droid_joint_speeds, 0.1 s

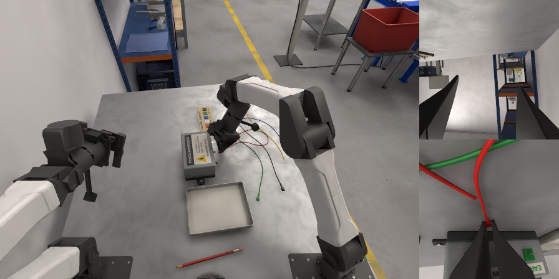R joints 27 47 64 74 56 -100, 434 -46 14, -32 46 -83, -82 -57 0, 8. L joints 1 -39 153 4 87 -18, 359 301 113, 88 -6 -47, 20 95 24, 75. Camera -49 0 629, 65 0 -76, -1 -100 -1

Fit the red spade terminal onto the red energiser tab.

[-0.07, -0.47, 0.46, -0.51, -0.06, 0.90, 1.00, 0.00, 0.00, 0.00, 0.00, 0.00, 0.00, 0.00]
